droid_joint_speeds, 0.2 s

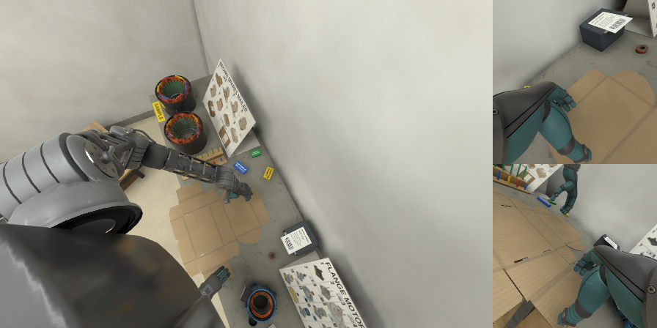R joints -25 0 -66 44 -100 -56 130, 9 16 35, 17 2 -98, 97 16 17, 80, tips 15 -1 125, 21 94 125, 4 94 125, -12 95 122. L joints 1 42 -56 81 35 -31 17, 275 237 75, -36 1 -93, -85 41 33, 79, tips 15 0 124, 21 -94 125, 4 -94 125, -12 -95 122. Torso joints 742. Base. Head 55 69. Camera 192 46 1060, 21 30 -93, 82 -57 0

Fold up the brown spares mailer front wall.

[0.00, -0.01, 0.00, -0.01, 0.00, 0.00, 0.00, 0.17, 0.000, 0.000, 0.000, 0.000, 0.000, 0.000, 0.000, 0.000, 0.000, 0.000, 0.000, 0.000, -0.31, -0.69, 0.58, 0.08, -1.68, -0.29, 1.03, 0.18, 0.000, 0.000, 0.000, 0.000, 0.000, 0.000, 0.000, 0.000, 0.000, 0.000, 0.000, 0.000, 0.000, 0.000, 0.000, 0.00, 0.00, 0.00]
